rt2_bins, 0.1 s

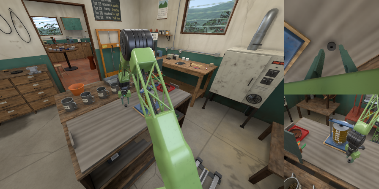R 844 200 52, 0 0 -100, 3 100 0, 43. Base. Head -10 33. Camera 27 179 681, 83 -15 -54, -18 -98 0

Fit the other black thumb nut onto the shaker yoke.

0 128 128 125 128 128 128 150 128 128 128 128 128
